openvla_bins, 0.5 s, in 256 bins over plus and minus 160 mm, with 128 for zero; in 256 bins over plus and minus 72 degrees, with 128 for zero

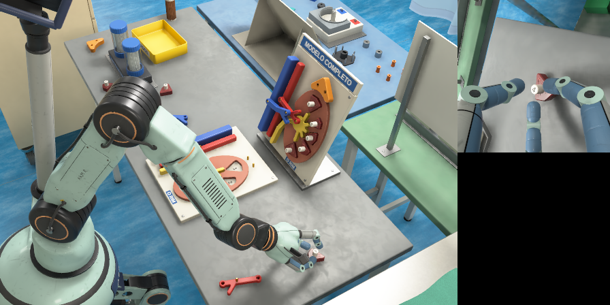R 202 238 1228, 75 29 60, -62 64 46, 26, tips 0 -21 146, 18 11 147, -18 10 146. Base. Camera 1104, 0 -68 -73

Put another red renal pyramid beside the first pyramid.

136 131 135 128 128 128 31 128 132 129 125 126 129 130 127 129 128 128 128
